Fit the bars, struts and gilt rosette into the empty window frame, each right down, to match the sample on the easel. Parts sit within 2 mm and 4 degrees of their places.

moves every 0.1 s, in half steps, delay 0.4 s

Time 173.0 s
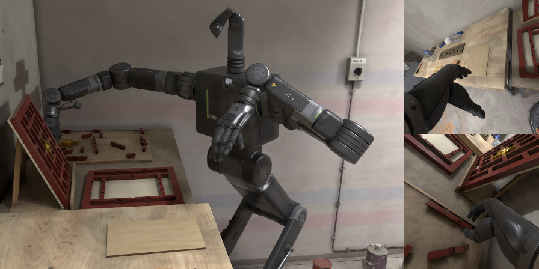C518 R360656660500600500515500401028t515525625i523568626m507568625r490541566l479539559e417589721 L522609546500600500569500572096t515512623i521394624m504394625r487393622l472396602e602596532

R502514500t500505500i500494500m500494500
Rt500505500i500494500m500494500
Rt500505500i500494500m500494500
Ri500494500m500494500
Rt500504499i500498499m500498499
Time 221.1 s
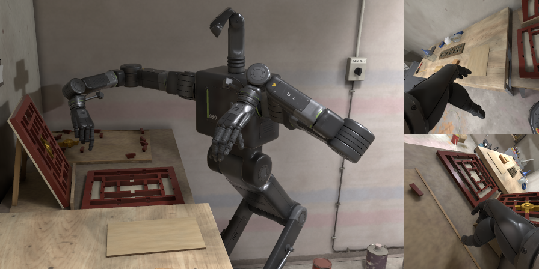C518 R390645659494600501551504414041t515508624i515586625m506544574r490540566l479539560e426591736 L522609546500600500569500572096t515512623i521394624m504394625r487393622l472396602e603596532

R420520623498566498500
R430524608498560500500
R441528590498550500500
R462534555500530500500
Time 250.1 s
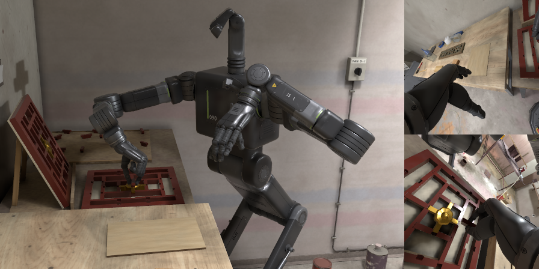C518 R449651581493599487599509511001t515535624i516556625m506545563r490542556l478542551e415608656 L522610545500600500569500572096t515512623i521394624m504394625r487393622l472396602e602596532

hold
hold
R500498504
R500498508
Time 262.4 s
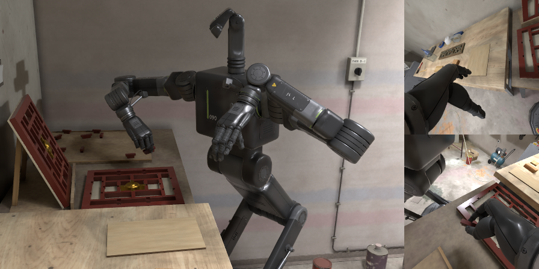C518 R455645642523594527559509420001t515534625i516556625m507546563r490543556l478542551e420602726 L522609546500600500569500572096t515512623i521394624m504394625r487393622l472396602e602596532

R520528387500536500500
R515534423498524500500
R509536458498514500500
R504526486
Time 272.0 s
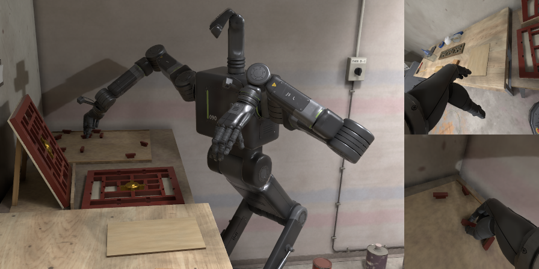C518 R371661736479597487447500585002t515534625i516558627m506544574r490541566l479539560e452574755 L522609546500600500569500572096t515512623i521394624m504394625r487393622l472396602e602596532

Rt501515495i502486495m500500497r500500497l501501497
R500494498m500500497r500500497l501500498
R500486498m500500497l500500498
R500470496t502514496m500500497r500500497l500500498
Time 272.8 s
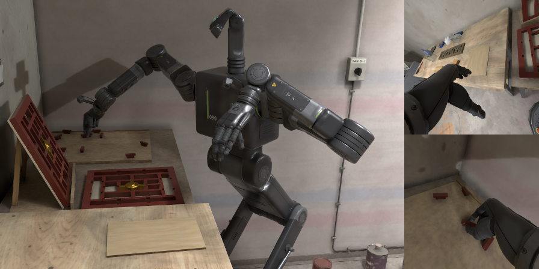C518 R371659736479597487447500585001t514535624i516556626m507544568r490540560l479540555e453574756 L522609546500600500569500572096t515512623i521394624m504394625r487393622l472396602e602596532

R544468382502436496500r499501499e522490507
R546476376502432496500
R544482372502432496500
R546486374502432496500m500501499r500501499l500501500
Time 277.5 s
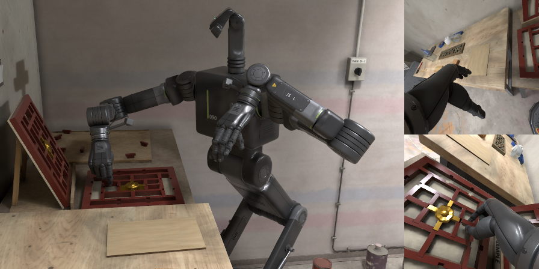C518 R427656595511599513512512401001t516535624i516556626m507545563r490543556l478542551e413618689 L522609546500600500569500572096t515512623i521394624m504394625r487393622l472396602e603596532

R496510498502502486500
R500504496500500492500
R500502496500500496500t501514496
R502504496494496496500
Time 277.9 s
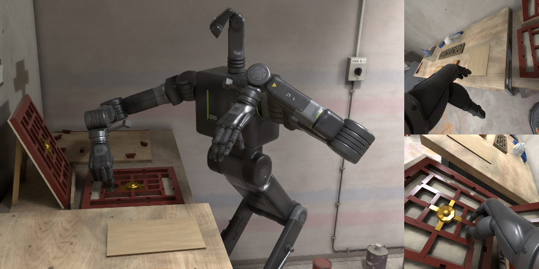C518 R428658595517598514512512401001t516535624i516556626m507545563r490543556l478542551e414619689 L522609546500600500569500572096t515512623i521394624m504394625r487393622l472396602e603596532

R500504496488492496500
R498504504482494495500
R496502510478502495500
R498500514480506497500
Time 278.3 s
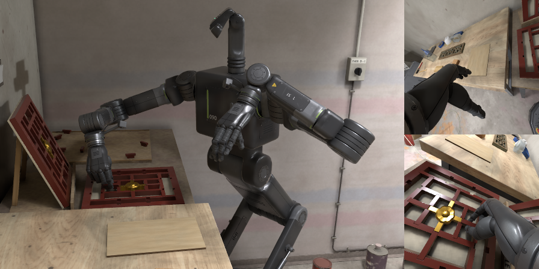C518 R428659595524596514512512401001t516534624i516556626m507545563r490543556l478542551e414620688 L522609546500600500569500572096t515512623i521394624m504394625r487393622l472396602e603596532

R500500510486504498500
R500504504492498500500
R500506500494494502500
R500508500496494502500
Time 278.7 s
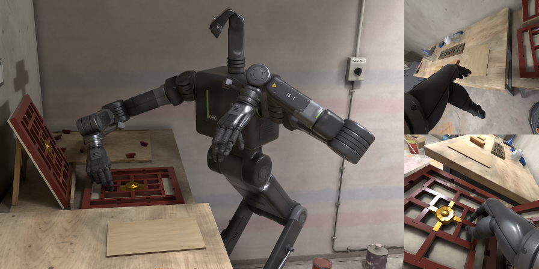C518 R427660594527596505515501401001t515534625i516556626m507545563r490543556l478542551e415622692 L522610546500600500569500572096t515512623i521394624m504394625r487393622l472396602e603596532

R500504500
hold
R500504500
hold
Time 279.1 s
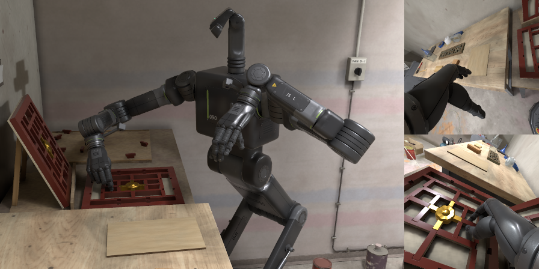C518 R427661595527596498515494401001t515535624i516557626m507545563r490543556l478542551e416624696 L522609546500600500569500572096t515512623i521394624m504394625r487393622l472396602e603596532

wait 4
Rt500507498i501492498
R500502500t500501500i500499500
R500500502t500499500i500501500
Rt500498500i500501500
Rt500498500i500502500
R500494500t500497500i499503500
R500474504t500491500i499510499m500498503r500500503l501498502
R500452512t500490500m500499504r500499504l500499503e490474510
R504436546500498504500t500495499i500506499m500499508r500497504l501498505
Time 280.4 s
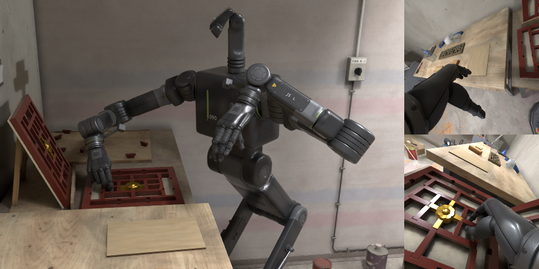C518 R427661595526596497517493402004t515533625i516559626m507545563r490543556l478542551e416624696 L522609546500600500569500572096t515512623i521394624m504394625r487393622l472396602e603596532

R507436584500496508500t500499500m500501505r500498505l500499504
R508444620500494512500m500500503r500499505
R509458640500492512500m499500502r500500504l500500502
R509472650502490512500
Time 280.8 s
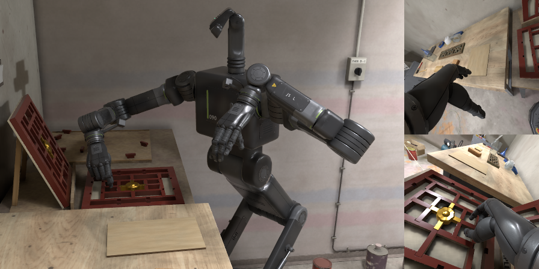C518 R427656596526597497517493402016t515525625i515568625m507544566r490542559l478541553e415622697 L522609546500600500569500572096t515512623i521394624m504394625r487393622l472396602e603596532

R509484652502490514500m500500502r500500502l500500502
R511492650502492514500m500500502r500500501
R511500650500492514500m500500502
R509508650500492514500m500500502l501500501e613350594
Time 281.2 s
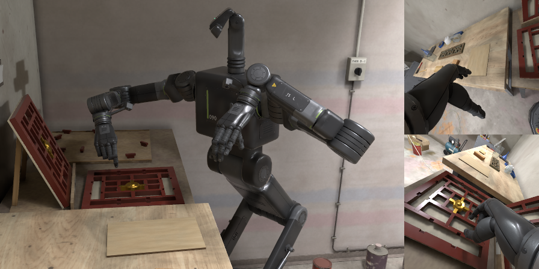C518 R428646619518598498521494402016t515525625i515568625m506544571r490540565l478540557e417611716 L522609546500600500569500572096t515512623i521394624m504394625r487393622l472396602e603596532

R507516648500492514500e619380572
R506526630500492512500
R506536606500494508500
R502542566
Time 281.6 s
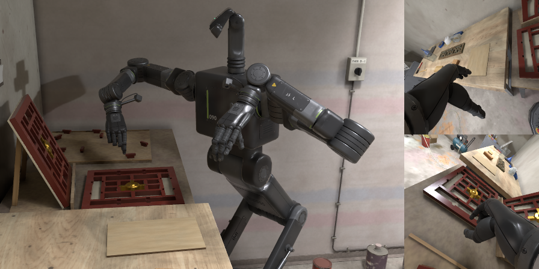C518 R430645649508600500527497404016t515525625i515569625m506543573r490540566l478540559e432586742 L522609546500600500569500572096t515512623i521394624m504394625r487393622l472396602e603596532

R499540532502498502500
R498528508
hold
hold
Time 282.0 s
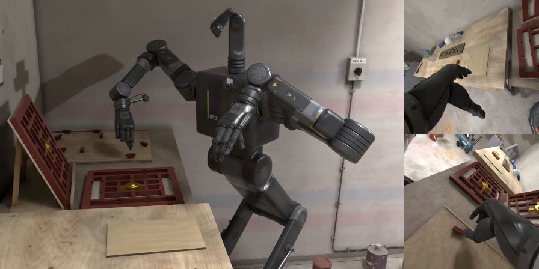C518 R431651673501600499531499405016t515525625i515569625m506543574r490540566l479540560e452568754 L522609546500600500569500572096t515512623i521394624m504394625r487393622l472396602e603596532

hold
hold
hold
hold
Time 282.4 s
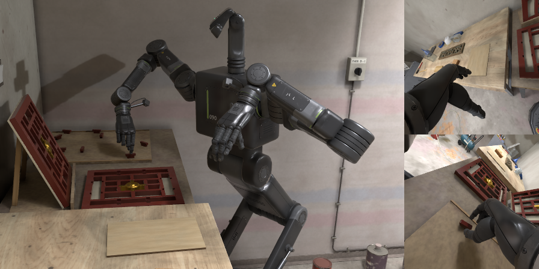C518 R431656675500600500532500405016t515525625i515569625m506543574r490540566l479540560e453568754 L522609546500600500569500572096t515512623i521394624m504394625r487393622l472396602e602596532

R498500494
hold
hold
hold
R500514498t500504500i500498500
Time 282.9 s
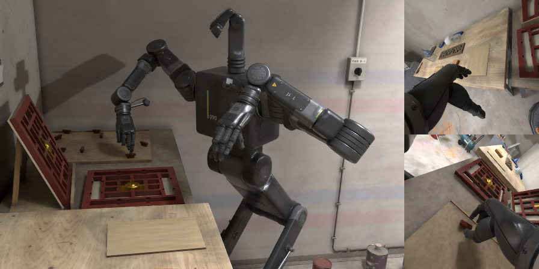C518 R431656675500600500532500405016t515525625i515569625m506543574r490540566l479540560e453568754 L522609546500600500569500572096t515512623i521394624m504394625r487393622l472396602e603596532

R502528498500502500500t500506500i500496500
R502528498t500506500i500496500
R498516498t500505500i500496500
R498506498t499505500i500496500
Rt499505500i500496500
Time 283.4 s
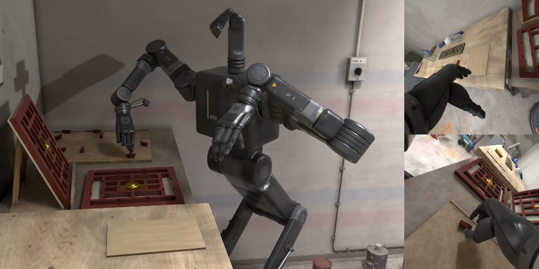C518 R431656675500600500532500405015t515526625i515568625m506543574r490540566l479540560e452568754 L522609546500600500569500572096t515512623i521394624m504394625r487393622l472396602e603596532

Rt499505500i500495500
Rt500505500i500495500
Rt500501500i500498500
Rt501506498i501495498m500500499r500500499l500500499
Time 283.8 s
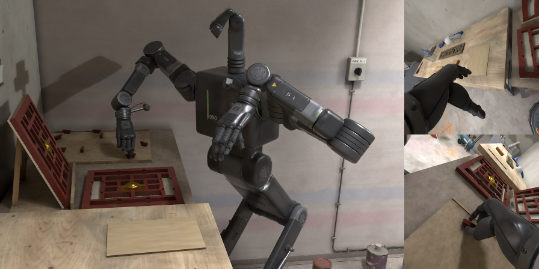C518 R431661675500600500531500405006t515533625i515563625m506543574r490540566l479540560e450570753 L522609546500600500569500572096t515512623i521394624m504394625r487393622l472396602e603596532

Rt502511496i502491497m500500497r500500497l500500497
Rt502514495i502488496
R500494498t501513495i502488496m500500497r500500497l501500497
R500486498i502487495m500500497r500500497
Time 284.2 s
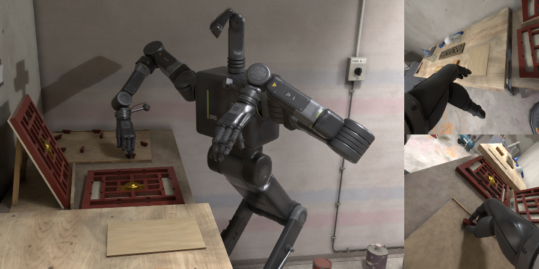C518 R431661675500600500531500405001t515536625i515560626m506543574r490540566l479540560e450570753 L522609546500600500569500572096t515512623i521394624m504394625r487393622l472396602e603596532

R500470498m500500497r500500497l501501498
R502454496m500500497r500500497l500500498
R509428480
R521408457502502498500m500500497r500501497l500500498
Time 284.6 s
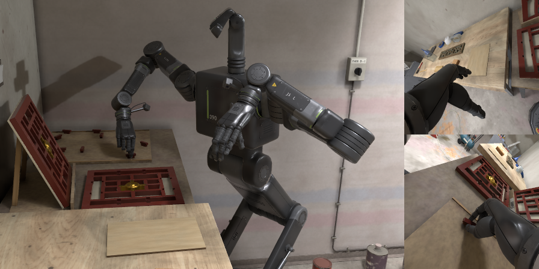C518 R431660675500600500531500405000t515538624i516560625m506544571r490540563l479540557e450570753 L522609546500600500569500572096t515512623i521394624m504394625r487393622l472396602e603596532

R537406427504504496500
R553422402506504494500t502513496m500500497l500501498
R558444388506504494500
R560460386506504494500m500501498r499501499
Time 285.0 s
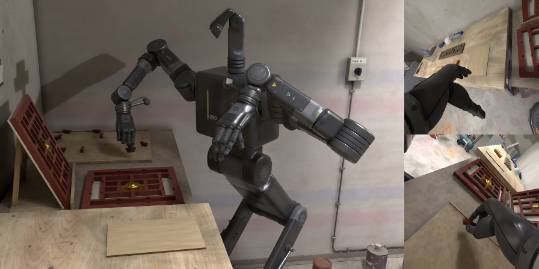C518 R432652674500600500531500405000t515537624i516559625m507544568r490540560l479540554e454567754 L522609546500600500569500572096t515512623i521394624m504394625r487393622l472396602e603596532

R553474400504504496500
R543482418502504496500
R534488433500506496500m500500499r500501499l500501499
R530490437500506496500e432658394
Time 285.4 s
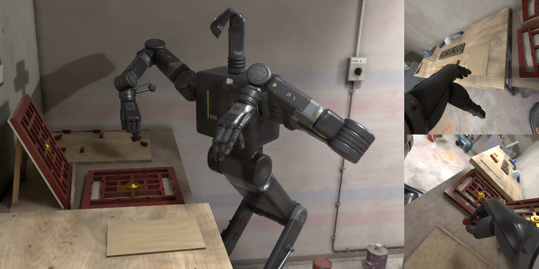C518 R441636657502600504529503404000t515537624i516559625m507544564r490541557l479541552e446568750 L522609546500600500569500572096t515512623i521394624m504394625r487393622l472396602e602596532

R537494425502504496500e435624364
R551498404506504496500e436594330
R562506386506504496500e451576302
R568514376506506496500
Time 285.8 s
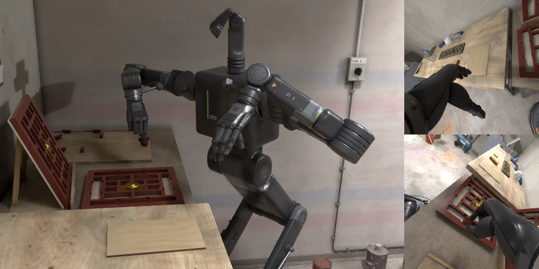C518 R450633641505600506527504404000t515537624i516559625m507545563r490542557l478541551e427595736 L522609546500600500569500572096t515512623i521394624m504394625r487393622l472396602e602596532

R570526374506506494500
R570540378504506494500
R564556390504504494500
R551572412502504496500
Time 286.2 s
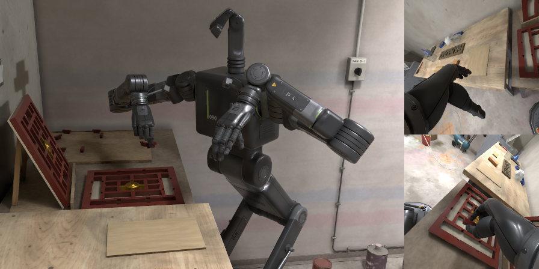C518 R459633624508599508524506403000t515537624i516559625m507545563r490542556l478542551e415616706 L522609546500600500569500572096t515512623i521394624m504394625r487393622l472396602e602596532

R534578439
R517570469500502498500
R506554492
R500528502
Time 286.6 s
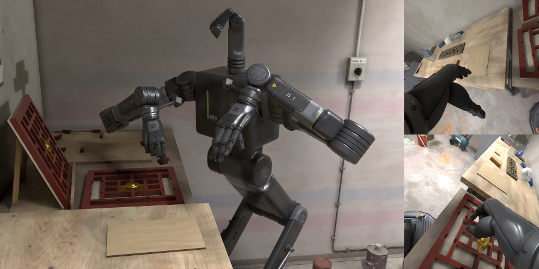C518 R472640600512598512521510403000t515537624i516559625m507545563r490542556l478542551e417625673 L522609546500600500569500572096t515512623i521394624m504394625r487393622l472396602e602596532

hold
hold
hold
hold
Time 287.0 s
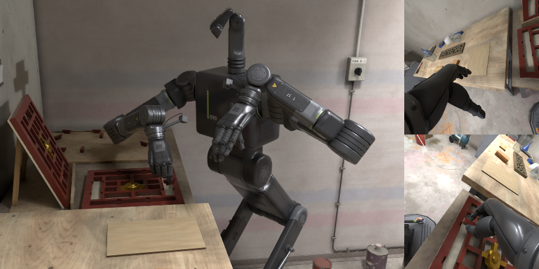C518 R477653592514598514519511403000t515537624i516559625m507545563r490542556l478542551e422633667 L522609546500600500569500572096t515512623i521394624m504394625r487393622l472396602e602596532

hold
R500498506
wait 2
R498498502
hold
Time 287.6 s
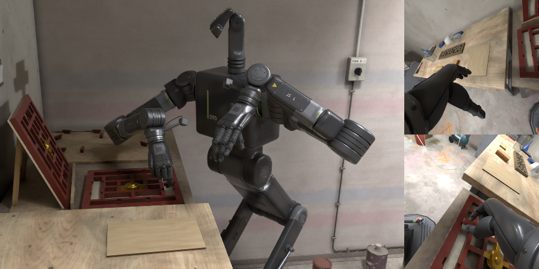C518 R477654592514598513519510402000t515537624i516559625m507545563r490542556l478542551e422634668 L522609546500600500569500572096t515512623i521394624m504394625r487393622l472396602e603596532

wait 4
R498500504502502500500
R496502506506506500500
R496508506
R498512504
R496512502500500502500
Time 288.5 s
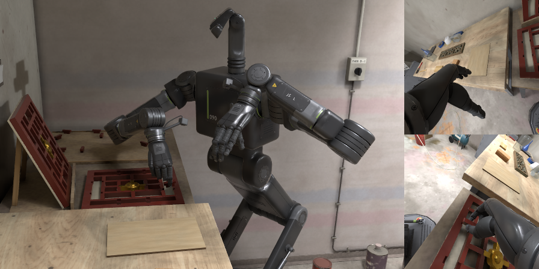C518 R477654592514598513519510402000t515537624i516559625m507545563r490542556l478542551e422634669 L522609546500600500569500572096t515512623i521394624m504394625r487393622l472396602e603596532

R494506500500500504500
R496508500496500514500
R502512502495498522500
R506512502495498522500
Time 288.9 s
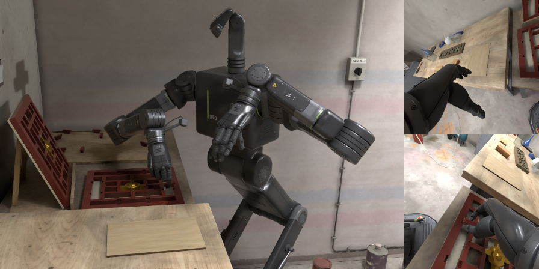C518 R476656593514598515517513402000t515537624i516559625m507545563r490542556l478542551e422634669 L522609546500600500569500572096t515512623i521394624m504394625r487393622l472396602e603596532

R506508502497498518500
R502504498
R502502498498500506500
R502502496492506502500
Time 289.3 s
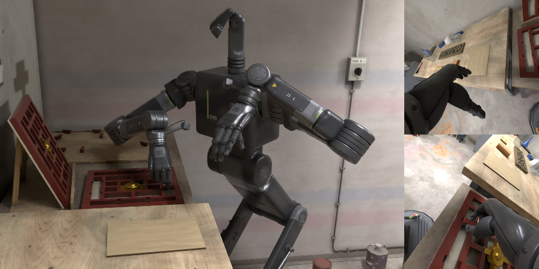C518 R476658593506599514516513402000t515537624i516559625m507545563r490542556l478542551e423634668 L522609546500600500569500572096t515512623i521394624m504394625r487393622l472396602e603596532

R502500498486510500500
R500502506480506499500
R498500512478498497500
R496502512480494497500t503515495i501489497r500501500
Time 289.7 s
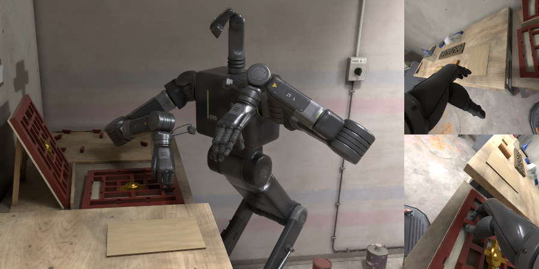C518 R476659592498599512516513402000t515537624i516559625m507545563r490542556l478542551e423634666 L522609546500600500569500572096t515512623i521394624m504394625r487393622l472396602e603596532

R496502510486496496500
R498504504492502496500
R500506500494508496500t502512496i502486495
R500506498
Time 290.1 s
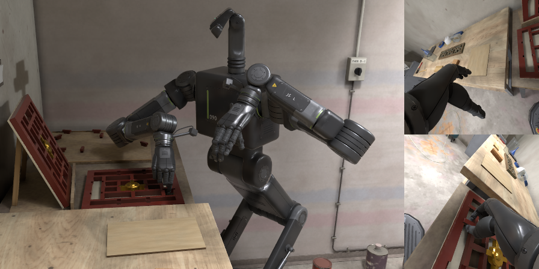C518 R476660592498600501512501401000t515537625i516559625m507545563r490542556l478542551e423637671 L522609546500600500569500572096t515512623i521394624m504394625r487393622l472396602e603596532

R500506500
hold
hold
hold
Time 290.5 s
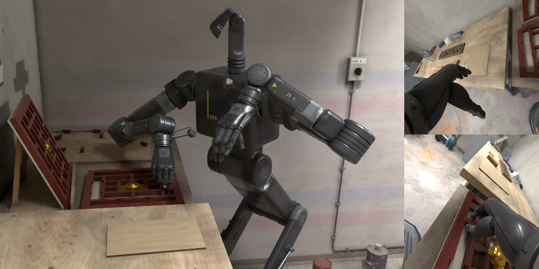C518 R476661593501600494512494401000t516539624i515561626m507545563r490543556l478542551e424638677 L522609546500600500569500572096t515512623i521394624m504394625r487393622l472396602e603596532

Rt501506498i501493498
R498500500t501500500i500499500
Rt500499500i500501500
R498498502t500499500i500502500
R500498502t500498500i500502500
R498494502t500498500i500503500
R496476504t500490500i500508500m500499504r500499502l500499503
R486456510i500506500r500498506
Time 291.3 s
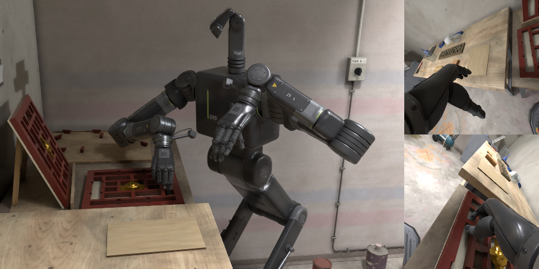C518 R476661592501600493511493401002t515536625i516561626m507545563r490543556l478542551e424639677 L522609546500600500569500572096t515512623i521394624m504394625r487393622l472396602e603596532

R461446531m500499508r500499505l501498506
R428448557502500500500m500499507r500499503l500499503
R403458579m500500506r500500502l500500503
R389466590m500500502r500500502l500500502
